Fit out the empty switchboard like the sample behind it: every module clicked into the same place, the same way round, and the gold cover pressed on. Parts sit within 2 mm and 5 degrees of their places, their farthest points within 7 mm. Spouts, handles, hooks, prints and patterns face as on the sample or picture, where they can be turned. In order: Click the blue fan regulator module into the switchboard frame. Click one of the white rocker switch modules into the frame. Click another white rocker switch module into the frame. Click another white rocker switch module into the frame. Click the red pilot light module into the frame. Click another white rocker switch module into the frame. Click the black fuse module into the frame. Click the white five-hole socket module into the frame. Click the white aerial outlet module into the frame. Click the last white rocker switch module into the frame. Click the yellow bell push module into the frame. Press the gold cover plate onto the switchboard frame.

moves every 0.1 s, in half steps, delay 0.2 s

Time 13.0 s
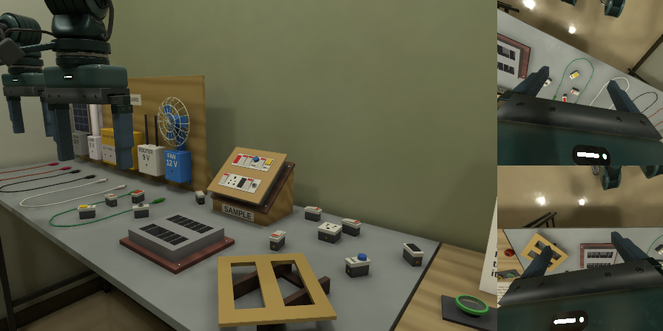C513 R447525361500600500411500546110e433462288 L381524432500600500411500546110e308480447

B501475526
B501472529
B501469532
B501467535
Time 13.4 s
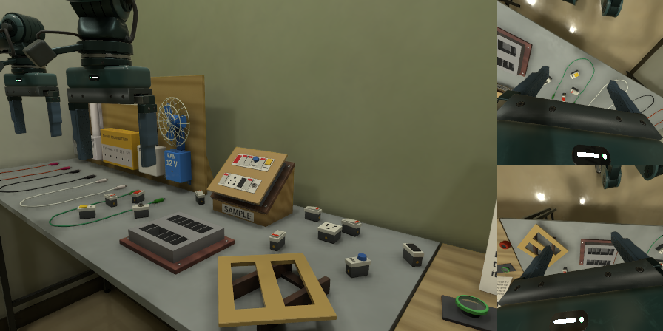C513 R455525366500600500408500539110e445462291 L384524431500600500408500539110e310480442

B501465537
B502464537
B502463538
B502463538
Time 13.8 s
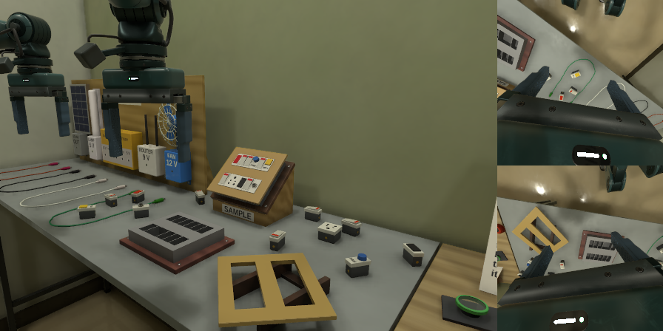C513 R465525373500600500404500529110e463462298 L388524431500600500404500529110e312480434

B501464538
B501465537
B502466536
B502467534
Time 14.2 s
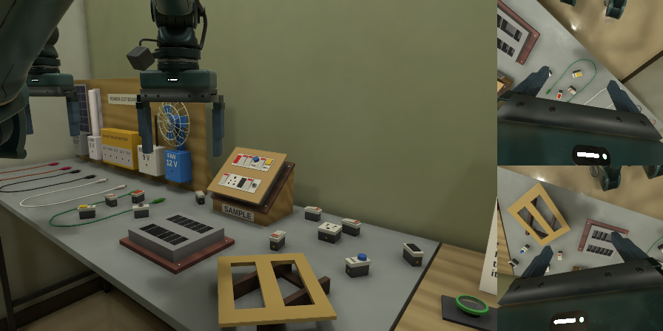C513 R475525382500600500402500518110e482462308 L392524431500600500402500518110e317480425

B501470531
B501474528
B501477525
B500480521
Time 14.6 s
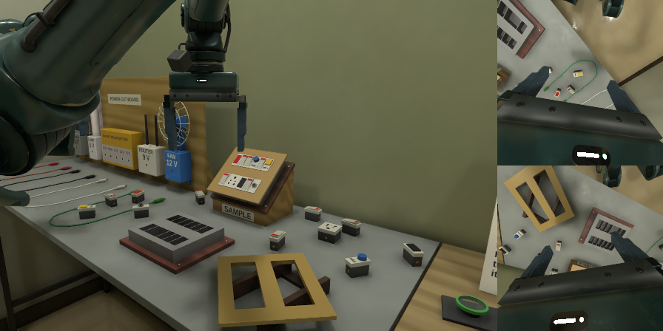C513 R484525392500600500400500507110e499462319 L396524432500600500400500507110e322480417

B500484517
B500488513
B500492508
B500496504
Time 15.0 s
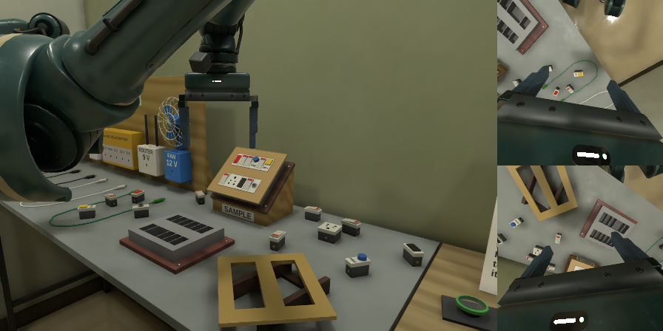C513 R489525398500600500400500500110e508462326 L398524432500600500400500501110e325480413

hold
hold
hold
hold
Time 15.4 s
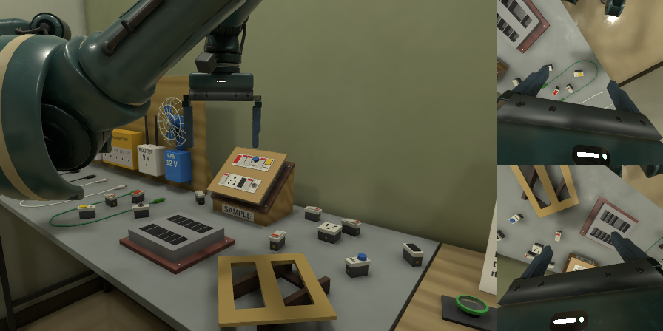C513 R489525400500600500400500499110e510462328 L398524432500600500400500499110e326480412

R500500500500500500460 L484500489
R500500500500500500460 L465500475
R500500500500500500460 L445500462
R500500500500500500460 L433500451
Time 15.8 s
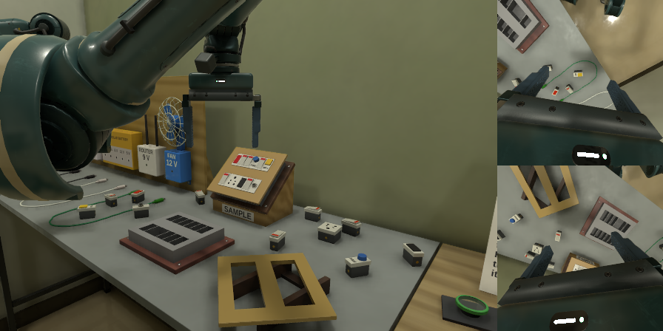C513 R489525400500600500400500499107e510462328 L397524431500600500400500499110e324480412

R500500500500500500467 L421500444
L416500440
L412500438e414504458
L415498438e416504452
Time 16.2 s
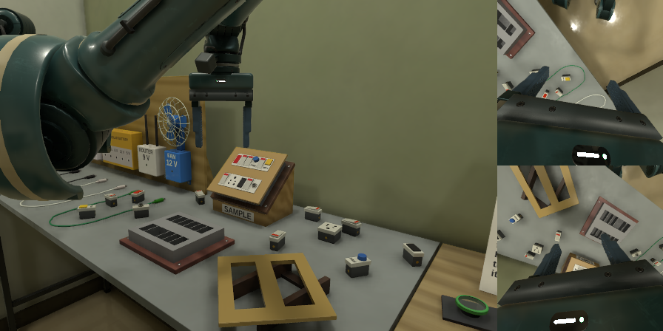C513 R489525400500600500400500499076e510462328 L385524423500600501400500499110e308480408

L420498442e423508450
L430500450e435512454
L445500462e451510460
L461500473
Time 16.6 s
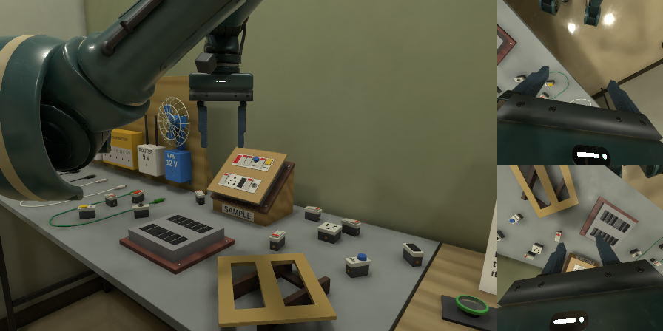C513 R489525400500600500400500499056e510462328 L366524410501600501400501499110e289482397

R500500500 L481500486
L495500496498500501500
hold
hold
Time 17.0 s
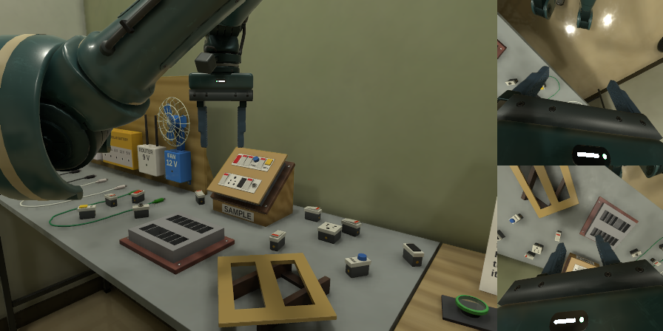C513 R489525400500600500400500499056e510462328 L355524402500600501400500499110e281484391

hold
R507500500
R518500503503500501500
R531498504507500500500
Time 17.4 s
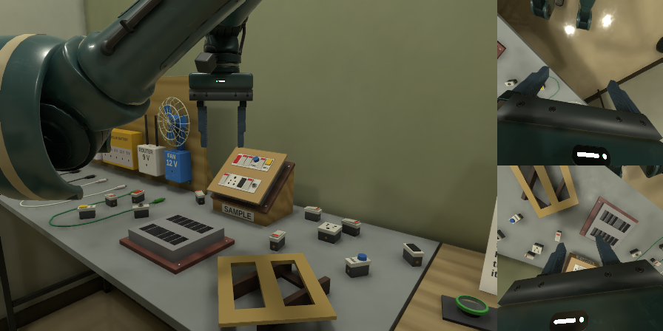C513 R490525400500600500400500499056e510462328 L355524402500600500400500499110e281484391

R544500502507502500500
R558502501507502500500
R568506499509502499500e513532472
R575510495509500499500e517542470
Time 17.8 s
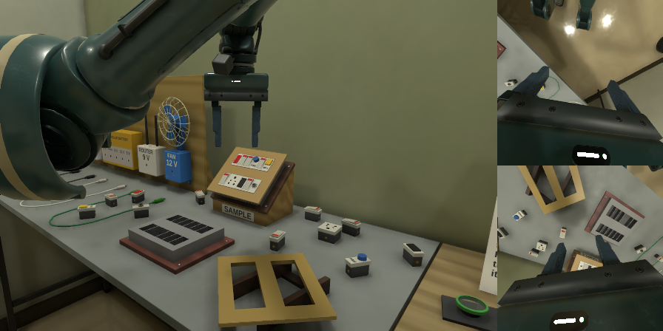C513 R498525400499600504400499500056e512464325 L355524402500600500400500499110e281484391

R580518491508500497500e515544471
R584526486506500498500e516548473
R586534483504498500500e515552476
R584544479503496498500e515554479
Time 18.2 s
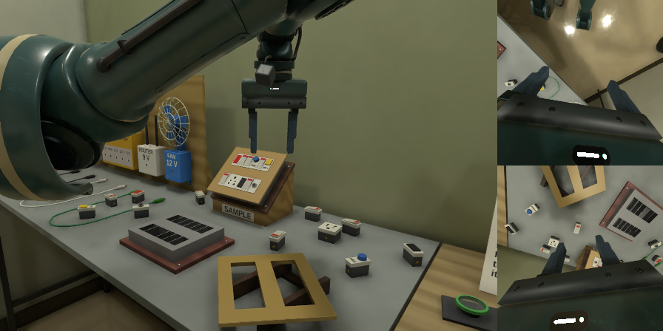C513 R515528399500599511400500500056e515473319 L355524402500600500400500499110e281484391

R580554477501494497500e515558483
R571558478499492498500e515558490
R566564477496490498500e514558496
R557568478494488499500e512552500
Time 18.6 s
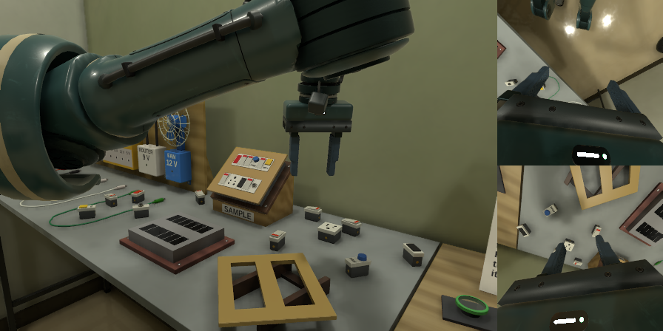C513 R531537395500599513400500497056e518485314 L355524402500600500400500499110e281484391

R549568480492488498500e510550501
R541562483492488498500e510546508
R535558484492486498500e508542509
R527552487493486497500e508536512
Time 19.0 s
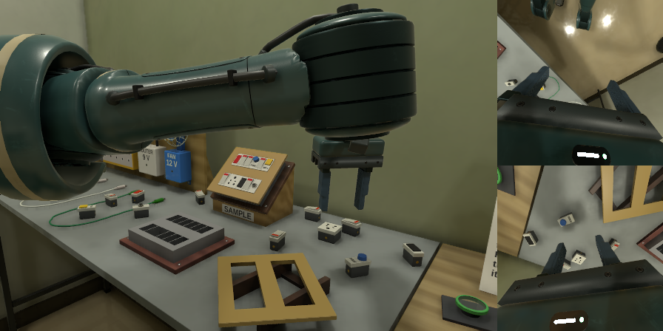C513 R545554389499600508401500487056e521497313 L355524402500600500400500499110e281484391

R522546490493488497500e505530508
R517538494493490497500e506522513
R513526494494492499500e505518508
R507518496497494499500e503512505
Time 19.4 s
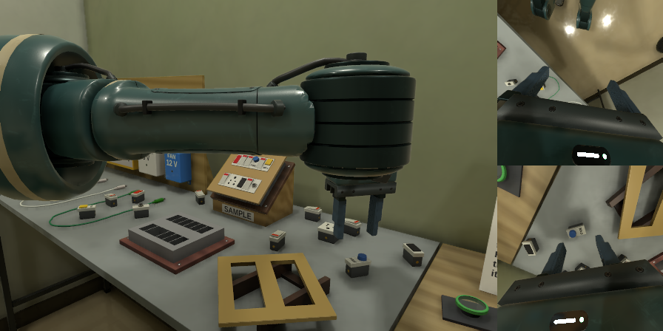C513 R551565387500600503403500477056e523505315 L355524402500600500400500499110e281484391

R503510498e502504503
Re501502502
R501500502500500500500
hold
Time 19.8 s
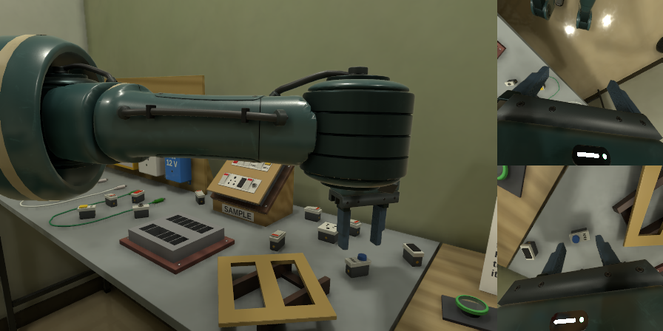C513 R552568386500600500403500474056e523508317 L355524402500600500400500499110e281484391

R500498500
hold
hold
hold
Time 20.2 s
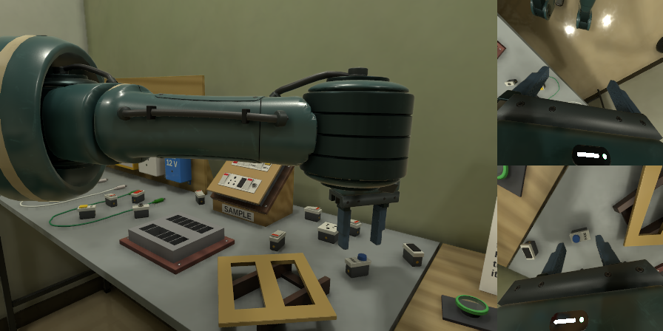C513 R552568386500600500403500474056e523508317 L355524402500600500400500499110e281484391

hold
R500522500
R500540500497498499500
R500538500
R500526500500500500500
R500514500
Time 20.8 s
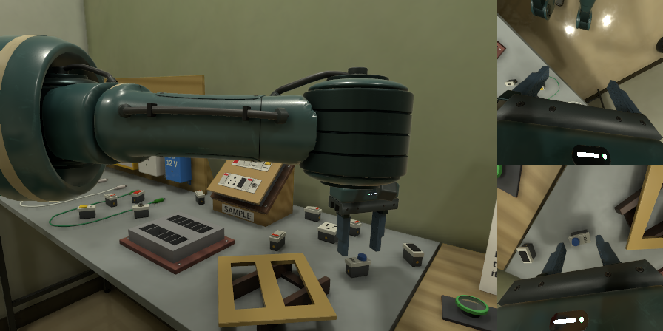C513 R552573386500600499404500473056e523508318 L355524402500600500400500499110e281484391

hold
hold
R500498500500500500460
R500498500500500500460
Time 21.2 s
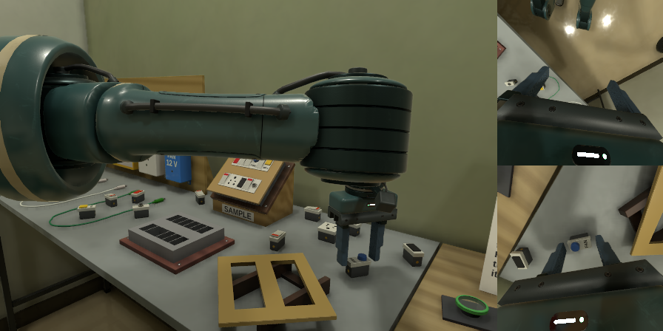C513 R552576386500600499404500473056e523508318 L355524402500600500400500499110e281484391

R500500500500500500460
R500500500500500500460
R500500500500500500490
R500500500500500500490
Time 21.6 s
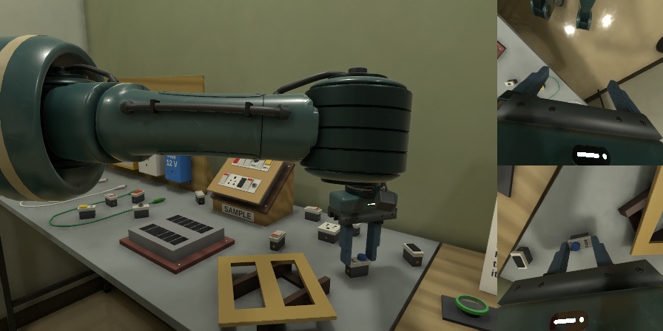C513 R552576386500600499404500473042e523508318 L355524402500600500400500499110e281484391

R500498500500500500490
R497482502
R489462505500496500500
R470448512500492500500
R448444522500488500500
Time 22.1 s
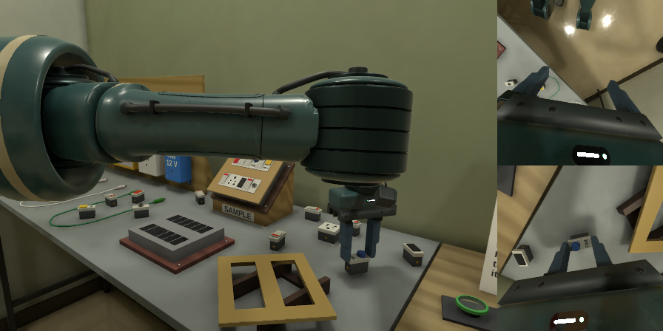C513 R552573386500600499404500473041e523508318 L355524402500600500400500499110e281484391

R429452529500484500500e503502505
R414462536500480500500e505506516
R407474541500480500500e507504526
R406484539499480503500e510502534
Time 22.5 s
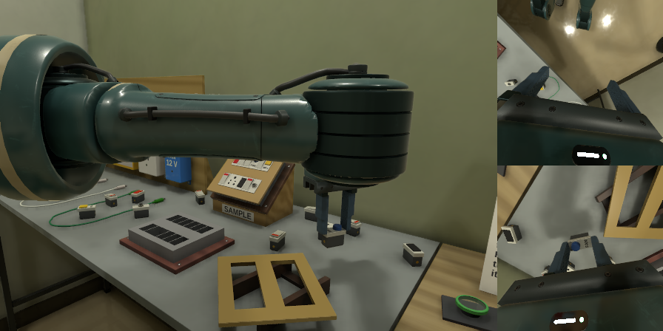C513 R541563391500600500406500465041e523508318 L355524402500600500400500499110e281484391

R406490539499480503500
R403494541500480500500
R403498541500480500500
R403502538501480502500
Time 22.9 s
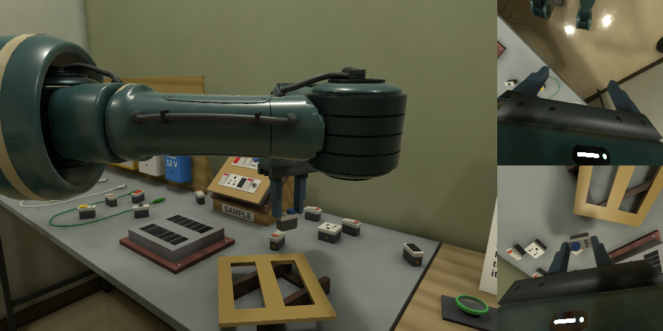C513 R518559401500600499414500449041e525508325 L355524402500600500400500499110e281484391

R406502539501480502500
R405502540501480502500
R405504540498480501500
R406506539498480501500
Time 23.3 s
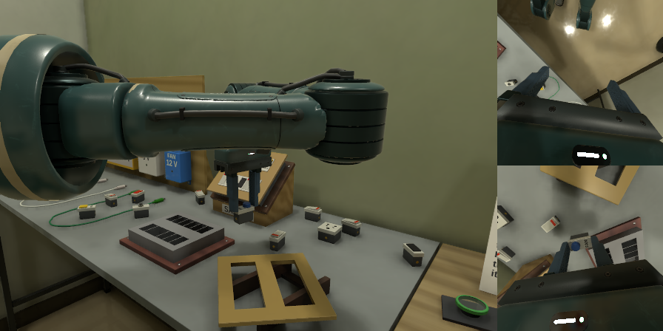C513 R499559409501600500422500438041e527507339 L355524402500600500400500499110e281484391

R414506536501482502500
R423508533501484502500
R441512523500488500500e486498559
R463514517500494500500e490496540
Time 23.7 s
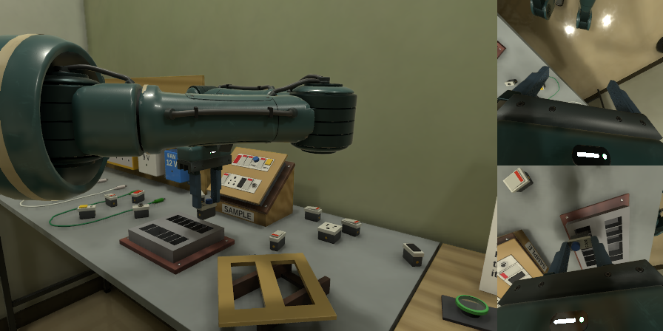C513 R477560418500600499433500426041e525508359 L355524402500600500400500499110e281484391

R481510507
R494504502
hold
hold
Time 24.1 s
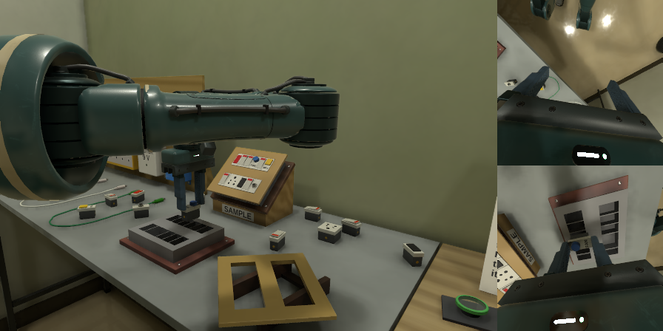C513 R470563421500600499436500423041e522508368 L355524402500600500400500499110e281484391

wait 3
R502504503
R503508508
R502514506500498500500
R501520502
R500518500
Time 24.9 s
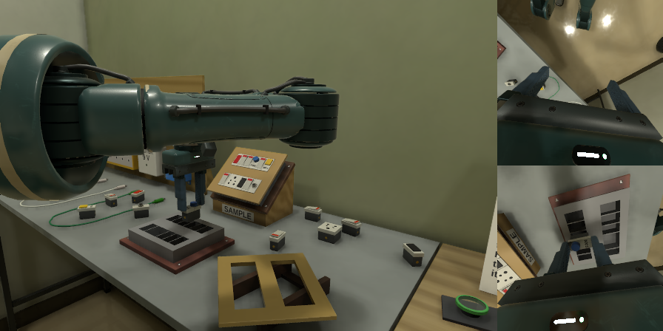C513 R470563422500600499436500423041e522508369 L355524402500600500400500499110e281484391

R500514500
R500514500
R500514500
R500510500
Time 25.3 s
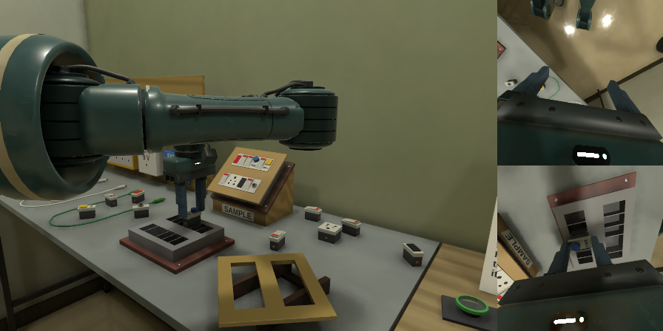C513 R470567422500600499437500423041e522509369 L355524402500600500400500499110e281484391

R500506500
hold
hold
R500516500
R499526498
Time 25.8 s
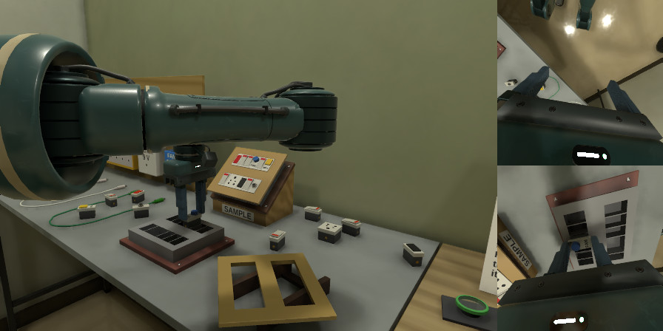C513 R470569422500600500437500423041e522510369 L355524402500600500400500499110e281484391

R501534497
R501534494498500501500
R502542492
R502550489
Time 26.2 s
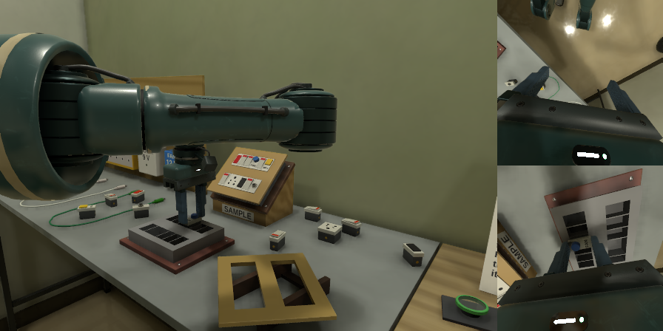C513 R470571422501600500437501423041e522510369 L355524402500600500400500499110e281484391

R502548489
hold
R501522494
R499502498
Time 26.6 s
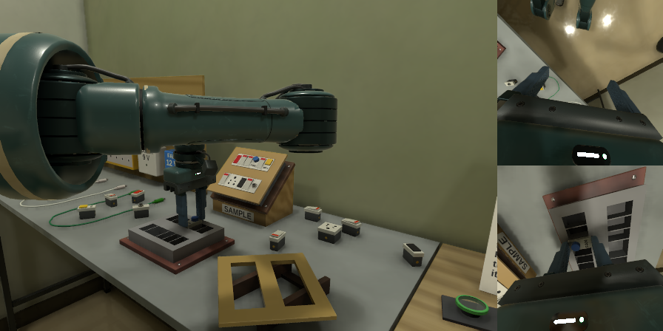C513 R470572422500600501437501423041e522511368 L355524402500600501400500499110e281484391

R500498500
hold
hold
hold
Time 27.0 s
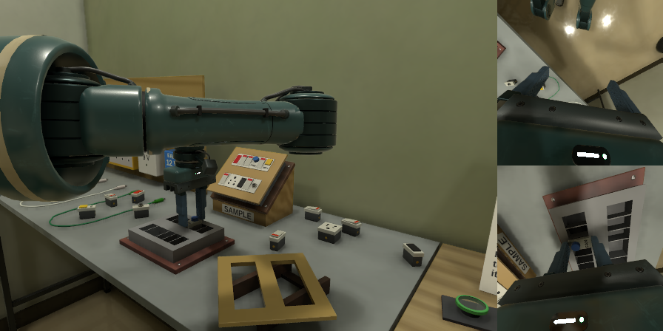C513 R470572422501600500436500423041e522511369 L355524402500600500400500499110e281484391

R500498500498500501510
R500498500498500501508
hold
hold
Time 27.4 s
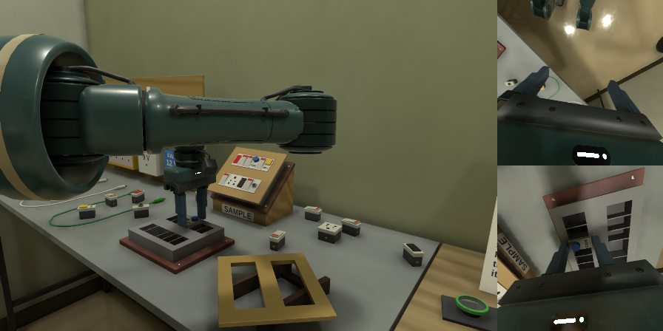C513 R470572422500600499436500423050e522511369 L355524402500600500400500499110e281484391

R500498500500500500507
R507482500500504500500
R521468503500510500500
R547464506500522500500
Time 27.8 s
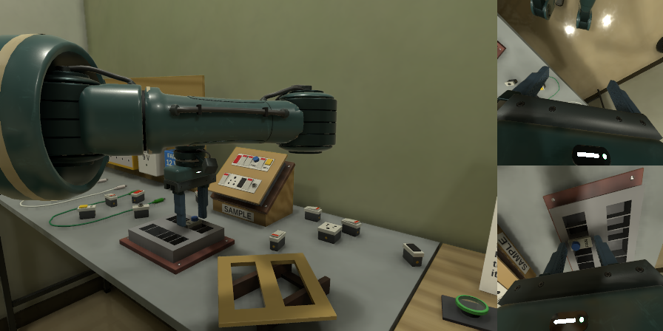C513 R470571422500600499436499423056e522511369 L355524402500600500400500499110e281484391

R574468507500534500500
R591478508500544500500
R602486510500552500500
R605494511500556500500
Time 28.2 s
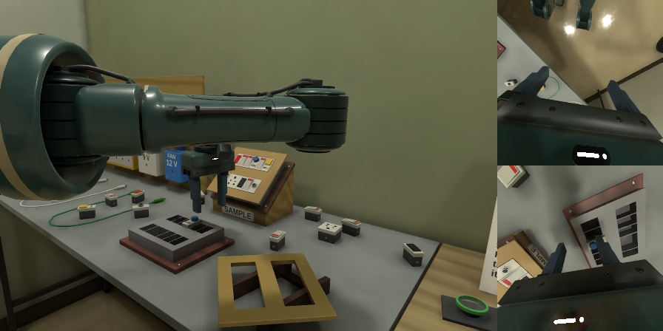C513 R483564424500600499422499437056e524509363 L355524402500600500400500499110e281484391

R604498509499556498500
R604500509501556497500
R603500512502556499500
R605500511500556500500
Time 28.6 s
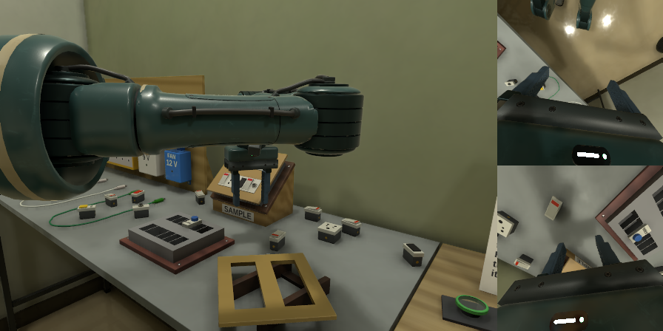C513 R506562426499600499403499476056e526508354 L355524402500600500400500499110e281484391

R605500511500554500500
R605502511501554497500
R605502511501556497500
R605504511501556497500
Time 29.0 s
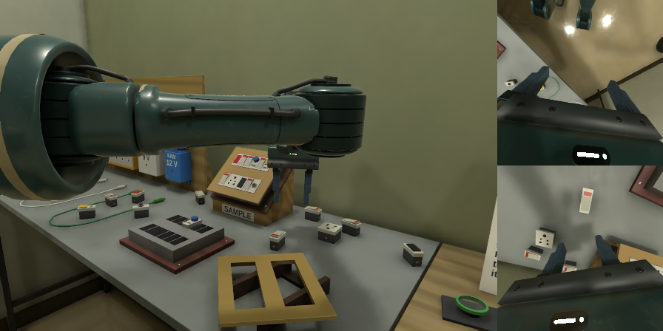C513 R529562428499600499402499518056e526508353 L355524402500600500400500499110e281484391

R603508512501554497500e493496538 Le500500500
R593514511502550499500
R583518511502544499500
R556526506499532498500
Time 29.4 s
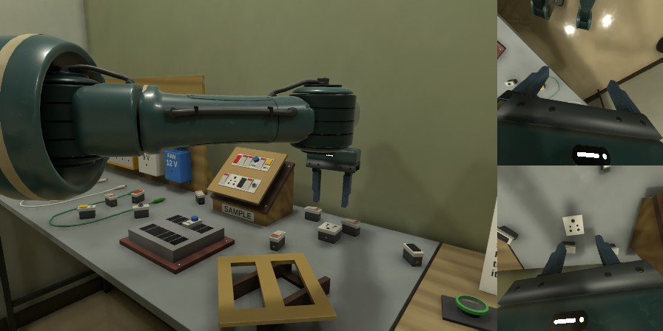C513 R552564430499600500418500557056e525509359 L355524402500600500400500499110e281484391

R532528506499520498500
R514518503501510497500
hold
hold
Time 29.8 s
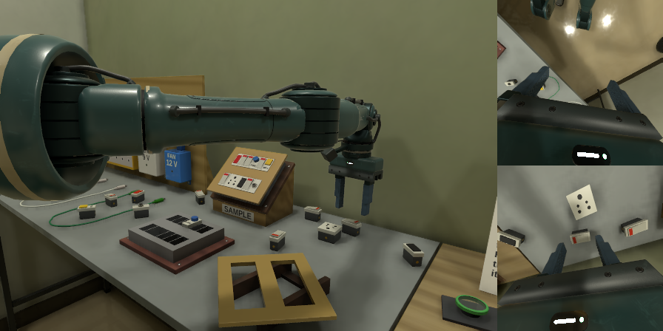C513 R563569431499600499433500574056e523510368 L355524402500600500400500499110e281484391

hold
hold
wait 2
R498522501
R498540501
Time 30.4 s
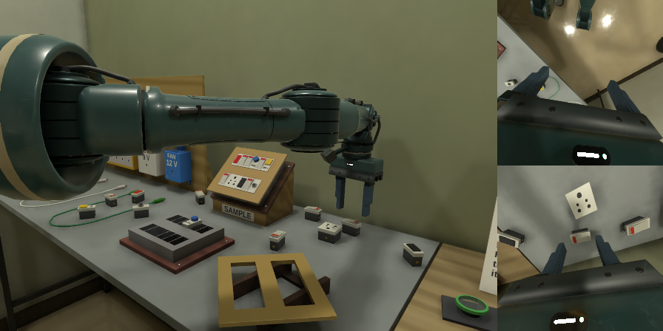C513 R563569431500600500433500574056e523510368 L355524402500600500400500499110e281484391

R498536501
R500524500500500500460
R500512500500500500460
R498504501500500500460
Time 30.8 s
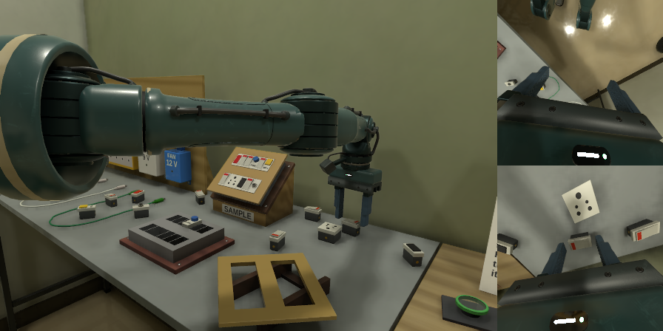C513 R563576431500600500433500574056e522512368 L355524402500600500400500499110e281484391

R498500501500500500460
R500500500500500500490
R500500500500500500490
R500498500500500500490
R494482499500496500500
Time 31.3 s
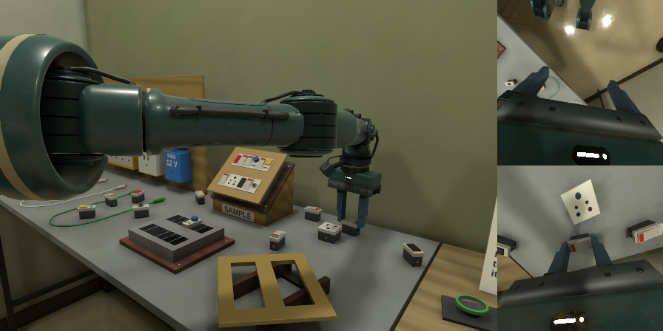C513 R563577431500600500433500574041e522512368 L355524402500600500400500499110e281484391

R487462499500492500500
R466450496500480500500
R442448492500466500500
R423456488498454501500
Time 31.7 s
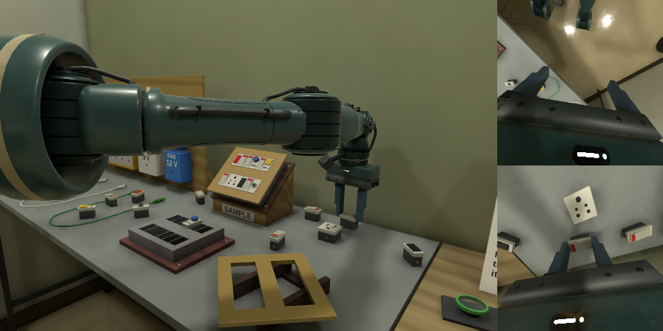C513 R561573431501600500431500572041e523511367 L355524402500600500400500499110e281484391

R409466485499446503500
R400478486499444503500
R398486485498444501500
R398492485498442501500
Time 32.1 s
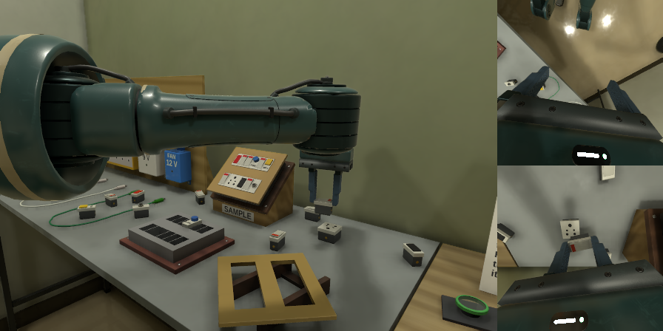C513 R545563429500600500411500546041e526509356 L355524402500600500400500499110e281484391

R399496484498444501500
R398500485499444503500
R398500485499444503500
R398502485500444500500
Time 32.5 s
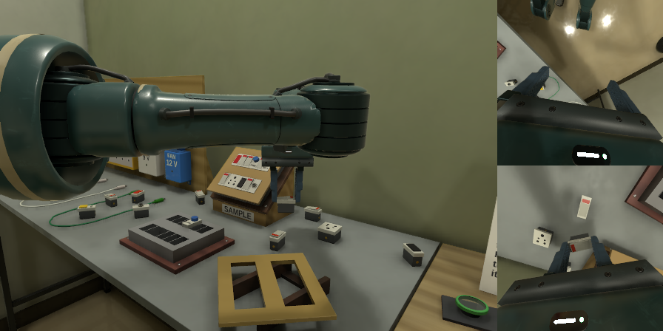C513 R520561425501600500400501499041e527508351 L355524402500600500400500499110e281484391

R398502485500444500500
R398504485499444503500
R400506486499444503500e494496532 Le500500500
R409506487498450501500
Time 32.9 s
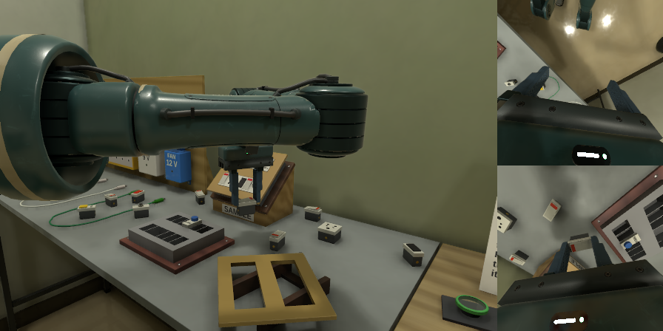C513 R498561422501600500410501457041e526508352 L355524402500600500400500499110e281484391

R419508488500456500500
R439514490500466500500
R461514494499478503500
R480510499
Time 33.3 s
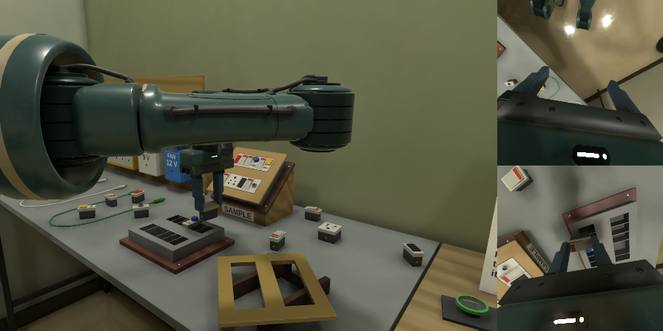C513 R478563419501600500432500427041e525508360 L355524402500600500400500499110e281484391

R494504499500498500500
hold
hold
hold
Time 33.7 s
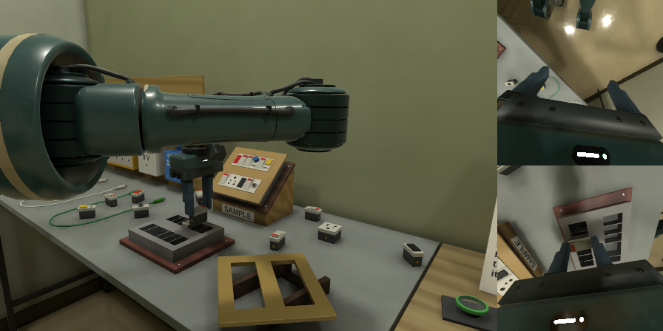C513 R475565419500600500437500423041e524509363 L355524402500600500400500499110e281484391

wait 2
R498506501
R498514501499500498500
R498518501
R500516500
R500514500
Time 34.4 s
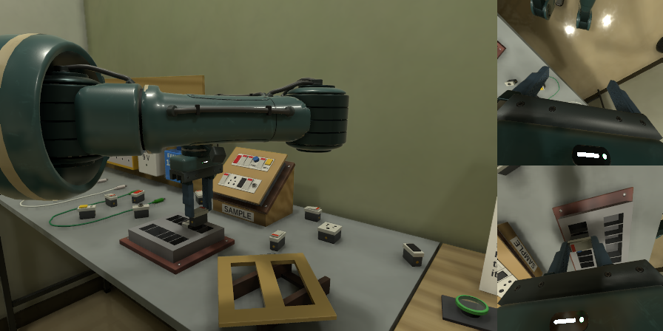C513 R474566419501600499437500423041e524509363 L355524402500600500400500499110e281484391

R500514500
R500510500
hold
hold
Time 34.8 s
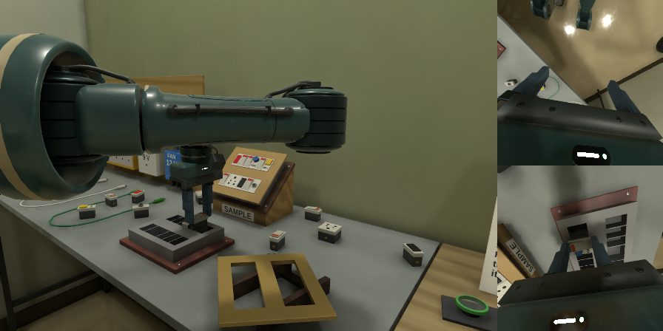C513 R474569419501600499437500423041e524510363 L355524402500600500400500499110e281484391

R502514499
R502524499
R501532497
R501532494
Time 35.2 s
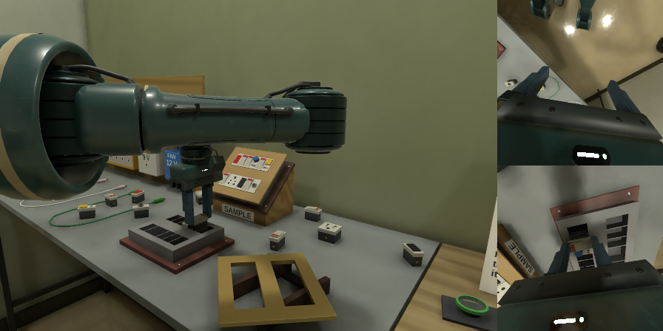C513 R474570419501600500437500423041e524510363 L355524402500600500400500499110e281484391

R502540492
R502546489
R502540489
R502538489
